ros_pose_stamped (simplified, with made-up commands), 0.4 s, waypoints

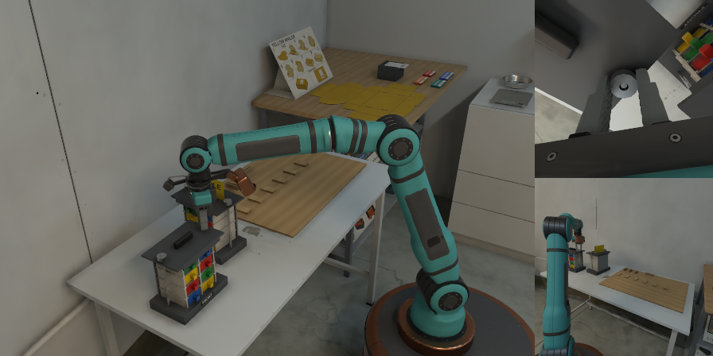R 798 220 214, 0 0 -100, 48 -88 0, 26. Base. Camera 350 1400 1045, 18 -86 -48, -98 -20 -2
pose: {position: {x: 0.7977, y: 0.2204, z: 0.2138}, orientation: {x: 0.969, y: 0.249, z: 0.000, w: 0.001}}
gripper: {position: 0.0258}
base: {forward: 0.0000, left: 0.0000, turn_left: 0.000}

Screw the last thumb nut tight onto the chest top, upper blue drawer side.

pose: {position: {x: 0.7971, y: 0.2202, z: 0.2133}, orientation: {x: 0.819, y: 0.574, z: -0.001, w: 0.001}}
gripper: {position: 0.0382}
base: {forward: -0.0001, left: 0.0000, turn_left: 0.000}
